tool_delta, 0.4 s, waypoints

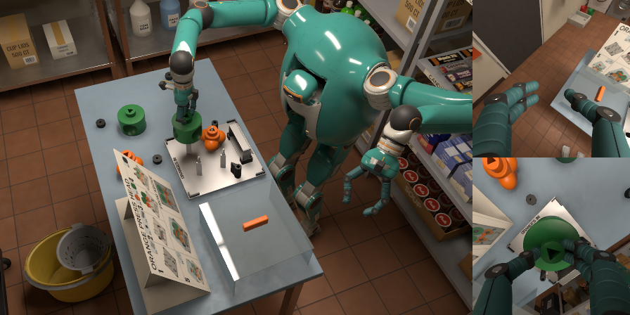R -128 1166 1059, 0 100 2, 29 -1 96, 28, tips 0 -23 144, 12 23 146, -12 23 146. L 337 997 624, -39 74 -55, -82 -1 57, 39, tips 0 29 146, 12 -27 147, -12 -27 147. Base. Camera 1376, 3 79 61, 100 -3 0

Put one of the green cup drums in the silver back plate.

R499499509500500500485t500526489i500479493m500477492 L500500500500500500501t500500500i500500500m500500500 B500500500
